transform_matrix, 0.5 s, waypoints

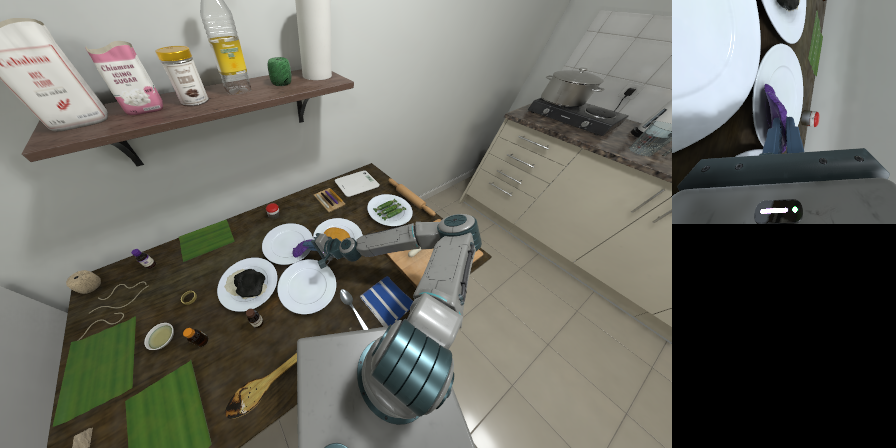R 572 192 64, 51 74 -45, 24 38 89, 6. Base. Camera 1 140 839, 65 -8 -75, -13 -99 0
matrix: -0.830 0.236 0.505 0.572 0.557 0.383 0.737 0.192 -0.019 0.893 -0.449 0.064; gripper: 0.006
base: 0.000 0.000 0.000

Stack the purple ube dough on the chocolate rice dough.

matrix: -0.830 0.236 0.506 0.580 0.557 0.382 0.737 0.204 -0.019 0.894 -0.448 0.104; gripper: 0.007
